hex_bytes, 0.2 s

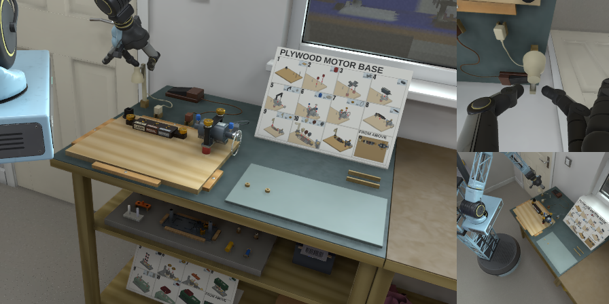R -252 460 1425, 20 84 51, -93 0 36, 34, tips 0 -30 176, 30 124 157, 0 27 178, -30 123 159. Base. Camera 615, 4 48 88, 100 -8 0

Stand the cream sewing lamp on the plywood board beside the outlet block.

84C7FA870800800800C77800800800800800800800800800800800800800800800
